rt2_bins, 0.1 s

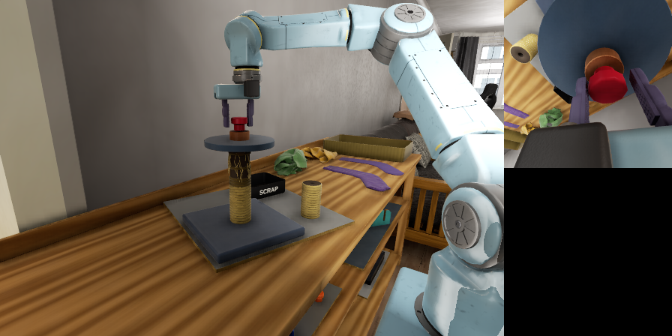R 547 -47 294, 0 0 -100, 56 83 0, 47. Camera 128 489 361, 58 -77 -26, -80 -60 0

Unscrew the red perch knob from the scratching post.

0 126 131 127 128 128 89 88
